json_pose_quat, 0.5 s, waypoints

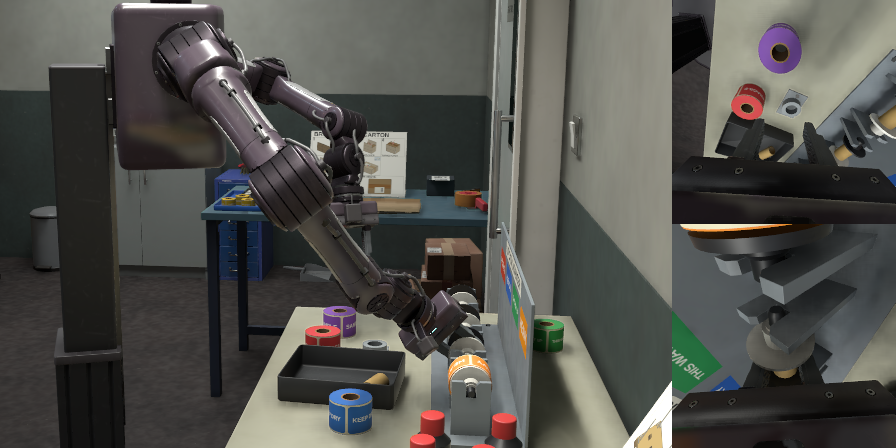R 534 -221 72, 78 20 -60, -63 23 -74, 31. L 404 71 164, 0 -34 -94, 100 -1 1, 48. Base. Camera -69 -1638 614, 24 95 -20, 97 -25 0
{"right": {"position": [0.534, -0.221, 0.072], "rotation": [0.400, -0.587, 0.674, -0.202], "gripper": 0.031}, "left": {"position": [0.404, 0.071, 0.164], "rotation": [0.125, 0.698, 0.694, -0.121], "gripper": 0.048}, "base": [0.000, 0.000, 0.000]}

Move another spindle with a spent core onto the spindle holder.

{"right": {"position": [0.533, -0.220, 0.113], "rotation": [0.401, -0.592, 0.668, -0.205], "gripper": 0.025}, "left": {"position": [0.404, 0.071, 0.165]}}
